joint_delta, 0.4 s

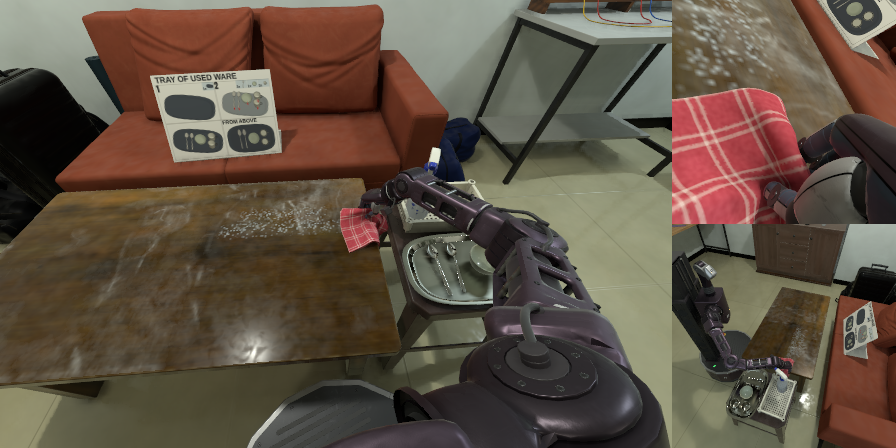R joints 44 56 -51 74 76 -47 -13, 554 -336 15, -2 1 -100, 94 35 -2, 0, tips 19 44 99, 18 56 106, 3 42 103, -10 44 102, -24 46 92. Torso joints 305. Base. Head -24 49. Camera 120 -33 573, 60 -27 -75, -41 -91 0

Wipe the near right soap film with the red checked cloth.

R544386471495270472767500t498516490i498479492m500495497r500500500l500500500 B500500500
